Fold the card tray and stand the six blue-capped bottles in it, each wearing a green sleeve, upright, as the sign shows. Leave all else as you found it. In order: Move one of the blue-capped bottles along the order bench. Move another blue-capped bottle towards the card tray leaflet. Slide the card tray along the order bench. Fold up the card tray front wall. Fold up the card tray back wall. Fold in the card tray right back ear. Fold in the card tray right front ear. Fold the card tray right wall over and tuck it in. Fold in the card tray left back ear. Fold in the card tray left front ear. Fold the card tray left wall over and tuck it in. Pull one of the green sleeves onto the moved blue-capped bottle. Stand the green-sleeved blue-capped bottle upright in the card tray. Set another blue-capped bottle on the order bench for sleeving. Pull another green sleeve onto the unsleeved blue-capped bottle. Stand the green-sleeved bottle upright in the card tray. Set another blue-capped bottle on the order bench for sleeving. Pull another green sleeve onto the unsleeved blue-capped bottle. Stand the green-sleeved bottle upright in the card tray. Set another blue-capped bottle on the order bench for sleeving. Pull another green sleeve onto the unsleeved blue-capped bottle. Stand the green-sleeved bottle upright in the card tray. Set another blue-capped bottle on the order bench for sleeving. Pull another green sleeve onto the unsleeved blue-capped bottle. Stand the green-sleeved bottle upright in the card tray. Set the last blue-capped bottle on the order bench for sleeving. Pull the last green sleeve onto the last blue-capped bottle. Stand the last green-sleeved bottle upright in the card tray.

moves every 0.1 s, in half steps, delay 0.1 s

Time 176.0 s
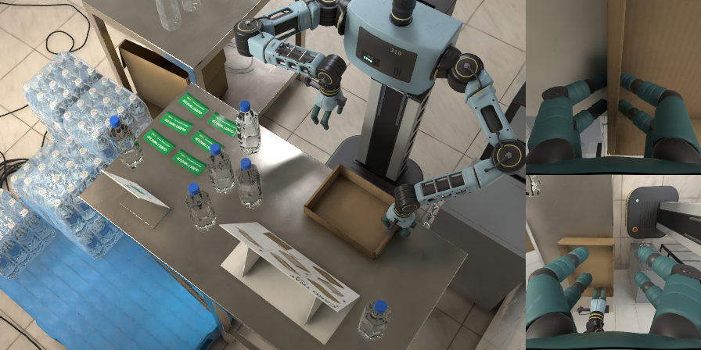C562 R524886510501600498561501579056t518464631i519536631m481535631r481464631e466848560 L582958440500600500421500561008t519512627i519488628m481487628r481511627e648868452

R458458580e478474586 L498448502m500499499
R464468568e486470578 L498420500t500501499i500499499
R476478546 L500412488t500501500
R488488528 L502428474i500498501m500498501r500502501
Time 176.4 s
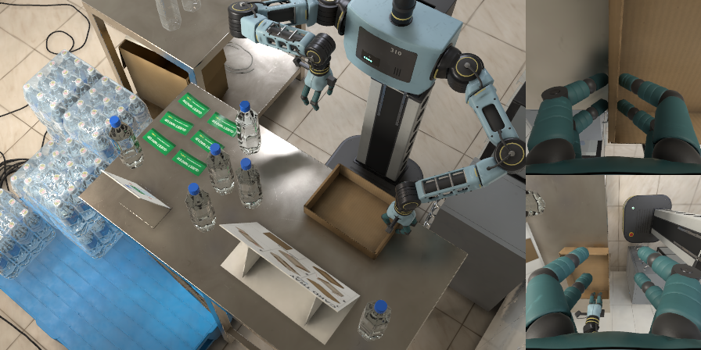C562 R518881520501600498561501579056t518464631i519536631m481535631r481464631e463845571 L581953439500600500421500561010t519513626i519487627m481486627r481512627e650866452

L506458462t500505503i500494503m500495503r500506503
L506484456t500507503i500493503m500493503r500508503
L506502468t500507504i500493503m500494503r500508503
L504510484t500505502m500495502
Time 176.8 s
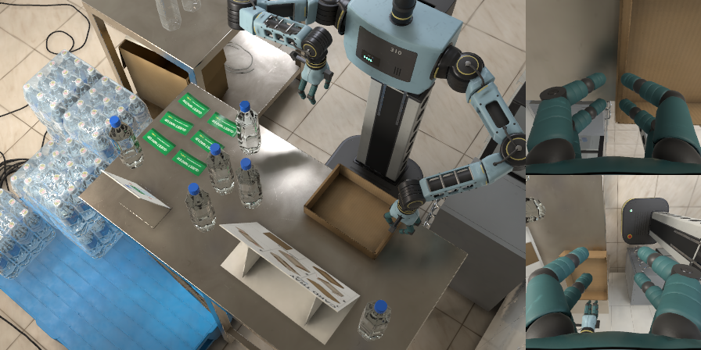C562 R517879523501600499561500579056t518464631i519536631m481535631r481464631e463843575 L582944434500600500421500561021t519519629i519482630m481481630r481518629e651863452

L502514496i500497501
L500514502i500498500
L500518502r500502500
L502520502t500502501i500499500
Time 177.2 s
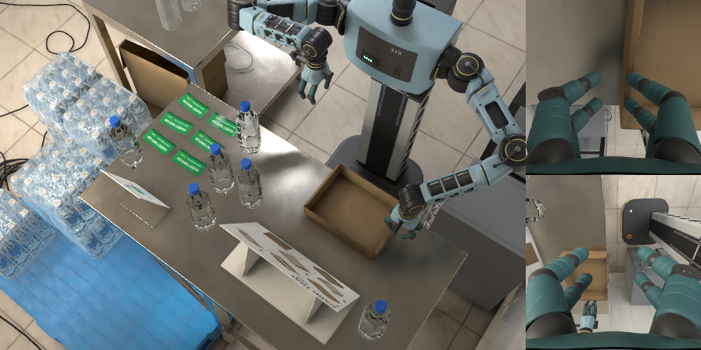C562 R517879523501600499561500579056t518464631i519536631m481535631r481464631e463843574 L582945432500600500421500561027t519521630i519478631m481478631r481522631e651863452

hold
Lt500504502
Lt500505502
Lt500506503
